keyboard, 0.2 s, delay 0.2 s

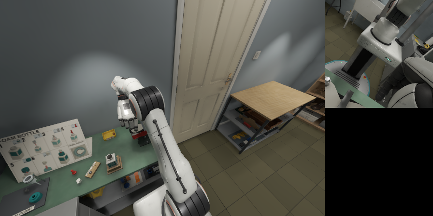R -188 598 511, 2 100 -6, 40 -6 -92, 21, tips 21 37 177, 22 97 178, 9 61 105, -14 57 94, -30 55 85. Base. Camera 835, 0 65 76, 100 0 0

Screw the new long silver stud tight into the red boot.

> d1 q21 x1
